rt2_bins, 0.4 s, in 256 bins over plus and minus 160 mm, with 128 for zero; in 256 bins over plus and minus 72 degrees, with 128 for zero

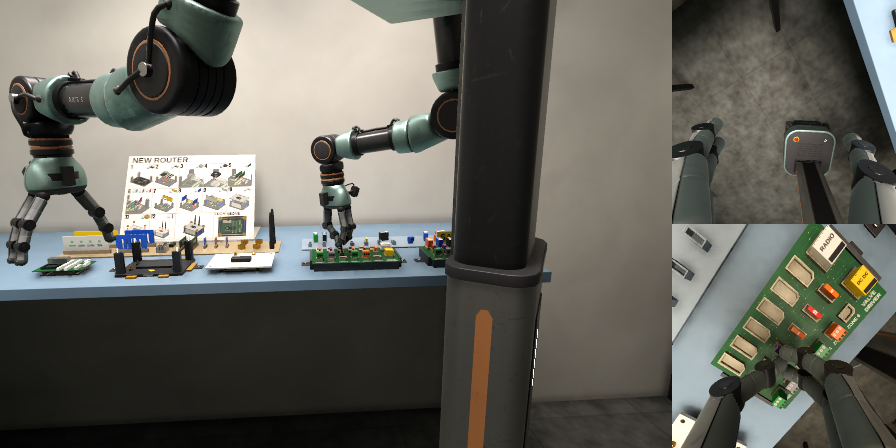R 311 -298 63, -8 -5 -99, -96 28 7, 0, tips 0 -5 144, 12 3 145, -12 4 145. L 545 238 155, 0 0 -100, 0 -100 0, 126, tips 0 75 145, 12 -74 147, -12 -74 147. Base. Camera -186 606 334, 48 -85 -21, -87 -49 -1

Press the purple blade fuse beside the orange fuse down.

0 127 128 122 128 128 128 255 128 131 127 128 126 128 128 126 127 128 128 128 128 128 128 0 128 128 128 128 128 128 128 128 128 128 128 128
